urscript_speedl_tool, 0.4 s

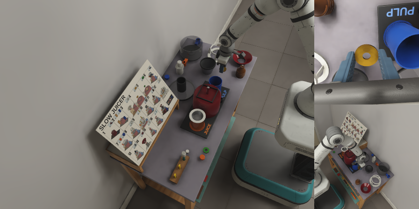R 254 1042 877, 0 100 0, -48 0 -88, 38. Camera 1177, -10 84 53, 99 12 0

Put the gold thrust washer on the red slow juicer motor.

speedl(in_tool([-0.006, 0.174, -0.136, 0.00, 0.00, 0.00]), a=5)
rq_move(189)
